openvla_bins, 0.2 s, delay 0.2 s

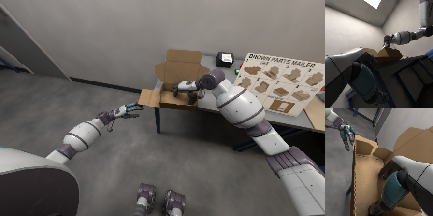R 136 -66 732, 0 53 85, -78 -53 33, 91, tips 21 1 153, 30 112 155, 6 114 154. L -174 28 800, 86 2 51, -42 59 69, 77, tips 22 -9 153, 30 -107 154, 6 -107 154. Base. Camera 1381, 0 -54 -84

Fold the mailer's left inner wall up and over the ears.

128 128 128 128 128 128 191 128 128 128 128 128 128 128 128 128 128 129 127 128 128 128 166 128 128 128 128 128 128 128 128 128 128 128 128
